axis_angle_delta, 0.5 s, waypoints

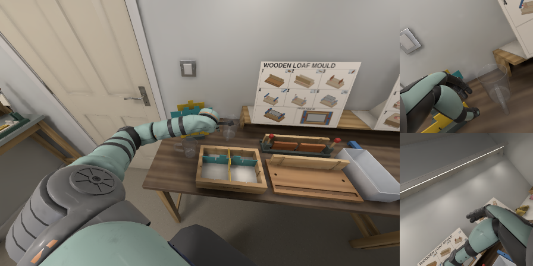R 411 -410 485, 51 86 1, 85 -50 18, 81, tips 13 -10 103, 18 89 104, 3 90 105. L 550 253 147, 33 -17 -93, -77 -61 -16, 29, tips 12 -19 104, 20 -60 106, 5 -60 105. Base. Head 33 42. Camera 91 45 592, 59 41 -70, 54 -84 -3

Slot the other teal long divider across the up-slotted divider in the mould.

right position: 0.0 0.1 0.0
left position: 8.9 17.6 2.7; rotation: -0.06 -0.50 0.86 7.8; gripper: 2.9; thumb: 0.0 0.1 0.0; index: 0.0 0.0 0.0; middle: 0.0 0.0 0.0
head: -0.1 0.0
